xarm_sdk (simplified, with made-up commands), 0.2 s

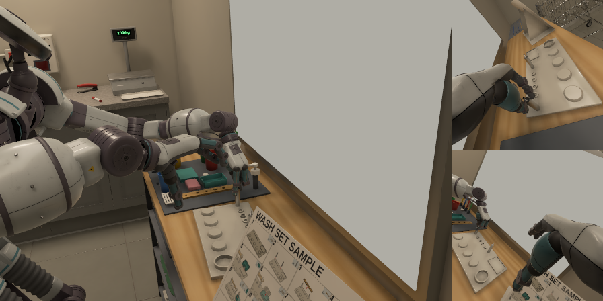R 568 -373 349, 39 25 -88, 75 46 47, 119, tips 21 -14 152, 30 130 154, 6 130 155. L 747 82 83, 1 -2 -100, -27 96 -3, 0, tips 6 -47 154, 38 -71 155, 9 -55 87. Base. Camera 488 -1260 762, 16 92 -36, 98 -19 -5
right.set_servo_cartesian([568.3, -373.0, 348.7, 152.2, -0.5, 121.8])
right.set_gripper_position(850)
right.move_thumb(21.3, -13.6, 151.9)
right.move_index(29.9, 129.6, 153.6)
right.move_middle(5.8, 130.3, 154.5)
left.set_servo_cartesian([746.6, 82.1, 82.8, -178.5, 0.4, -164.2])
left.set_gripper_position(0)
left.move_thumb(6.3, -46.8, 153.9)
left.move_index(37.6, -70.8, 154.8)
left.move_middle(9.1, -55.4, 87.3)
base.move(0.0, 0.0, 0.0)

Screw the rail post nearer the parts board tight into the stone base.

right.set_servo_cartesian([568.0, -373.0, 348.7, 152.2, -0.5, 121.8])
right.move_thumb(21.2, -13.5, 151.9)
right.move_index(30.0, 129.5, 153.6)
right.move_middle(5.7, 130.2, 154.5)
left.set_servo_cartesian([746.5, 82.1, 83.0, -178.4, 0.5, -164.2])
left.set_gripper_position(37)
left.move_thumb(14.3, -39.8, 152.9)
left.move_index(30.6, -78.8, 154.8)
left.move_middle(9.1, -55.3, 86.4)
base.move(-0.1, 0.0, 0.0)
